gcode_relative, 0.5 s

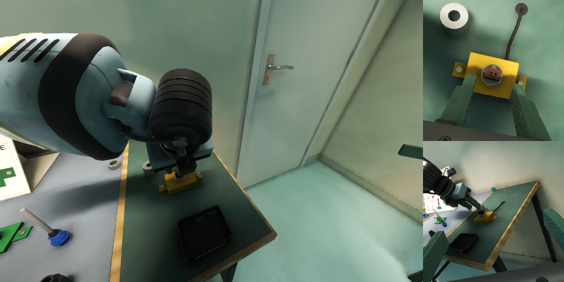R 401 -335 187, 57 82 -7, 80 -57 -19, 110. L 526 63 86, 46 20 -87, 37 -93 -1, 41. Base. Camera 267 -4 331, 83 -4 -56, -5 -100 0

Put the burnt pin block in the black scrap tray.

T2 G91 G1 X15.3 Y7.0 Z-30.5 A0.0 B0.0 C-0.5 S40.9
